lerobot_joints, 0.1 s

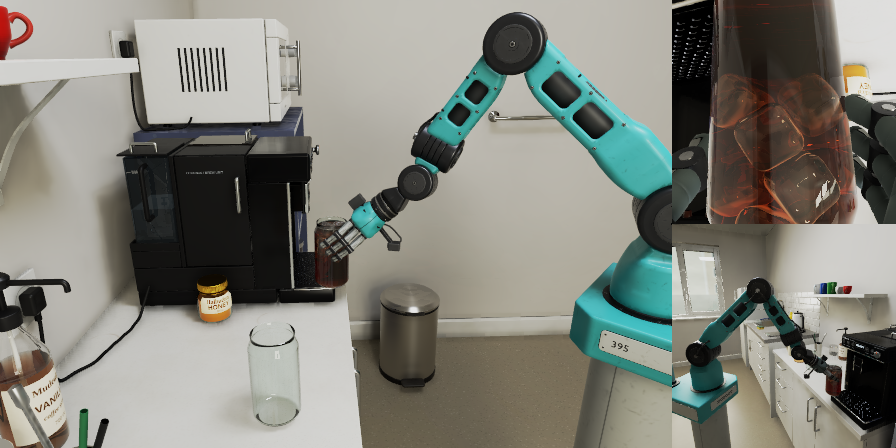R joints 72 41 115 -12 -25 -105, 263 -560 142, 41 -65 -64, 84 54 -1, 68, tips 0 -43 121, 19 37 123, 0 39 123, -19 38 123. Camera 971 119 533, -68 -65 -33, -69 73 -1
{"j1.pos": 72.2, "j2.pos": 40.7, "j3.pos": 114.9, "j4.pos": -12.2, "j5.pos": -24.6, "j6.pos": -104.8, "grip.pos": 64, "thumb_x.pos": 0.0, "thumb_y.pos": -43.5, "thumb_z.pos": 121.1, "index_x.pos": 19.3, "index_y.pos": 36.8, "index_z.pos": 123.0, "middle_x.pos": 0.0, "middle_y.pos": 38.8, "middle_z.pos": 122.9, "ring_x.pos": -19.3, "ring_y.pos": 37.8, "ring_z.pos": 123.1}

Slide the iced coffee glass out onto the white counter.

{"j1.pos": 71.5, "j2.pos": 40.3, "j3.pos": 115.5, "j4.pos": -11.7, "j5.pos": -25.0, "j6.pos": -104.3, "grip.pos": 50, "thumb_x.pos": 0.0, "thumb_y.pos": -2.4, "thumb_z.pos": 110.8, "index_x.pos": 19.3, "index_y.pos": 14.1, "index_z.pos": 119.5, "middle_x.pos": 0.0, "middle_y.pos": 15.4, "middle_z.pos": 119.5, "ring_x.pos": -19.3, "ring_y.pos": 13.8, "ring_z.pos": 119.1}
